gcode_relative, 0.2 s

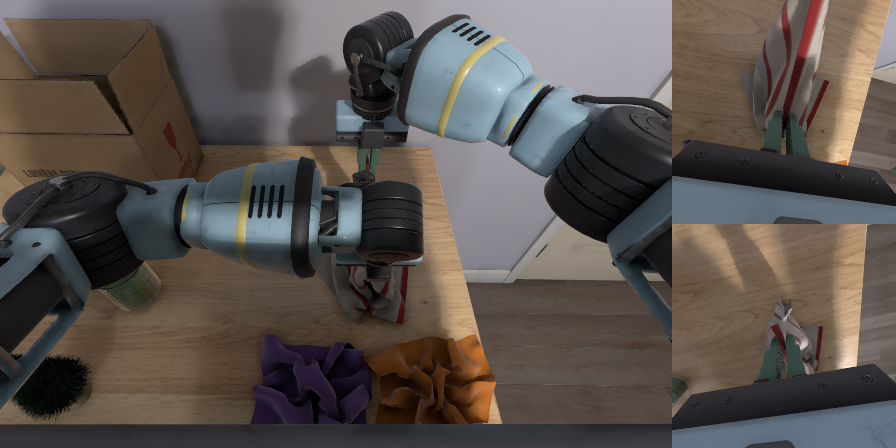R 620 -57 943, 0 0 -100, -1 -100 0, 8. L 462 -57 885, 37 -1 -93, -1 -100 0, 8. Base. Head 0 52. Camera 171 0 1345, 62 0 -78, 0 -100 0

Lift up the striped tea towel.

T1 G91 G1 X0.0 Y0.0 Z0.0 A0.0 B0.0 C0.0 S7.6
T2 G91 G1 X0.0 Y0.0 Z0.0 A0.0 B0.0 C0.0 S7.4
